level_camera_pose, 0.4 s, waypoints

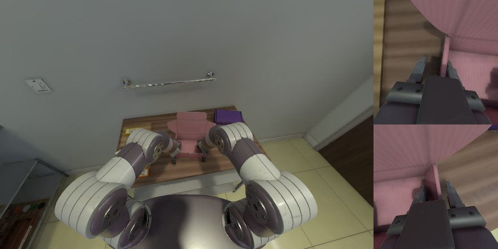R 126 721 474, 15 82 55, 99 -15 -4, 50. L -90 726 476, -9 76 64, 99 15 -4, 50. Base. Head 0 48. Camera 757, 0 74 67, 100 0 0
R531680369515582555599485496050 L477681369491576564599515496050 B500500500 E500500

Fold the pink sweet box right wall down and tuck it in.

R537679368515580558599484496050 L477683369490575565599517496050
